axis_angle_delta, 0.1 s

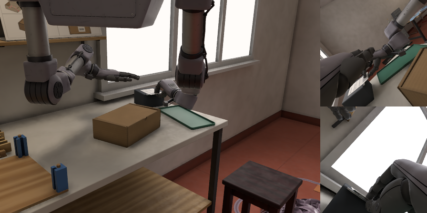R 628 -26 82, 62 56 -55, 41 36 84, 0, tips 15 39 123, 21 52 126, 5 53 124, -12 41 58, -27 38 54. L 450 108 121, 25 -34 -91, -53 74 -42, 29, tips 56 -104 74, 30 -143 97, 5 -153 102, -20 -145 98, -44 -122 85. Base. Camera -771 -284 472, 94 16 -31, 18 -98 3

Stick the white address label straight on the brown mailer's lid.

right position: -0.1 -0.1 0.1; rotation: -0.66 0.74 -0.16 0.5; gripper: 0.0; thumb: 0.2 1.5 -0.6; index: -0.1 -1.1 -0.5; middle: 0.0 -0.8 -0.4; ring: 0.0 0.1 -0.1; little: 0.0 0.1 -0.1
left position: 0.0 0.0 0.0; gripper: 2.9; thumb: -0.1 0.0 0.0; index: 0.0 0.0 0.0; middle: 0.0 0.0 0.0; ring: 0.0 0.0 0.0; little: 0.0 0.1 0.0
base: 0.0 0.0 0.0
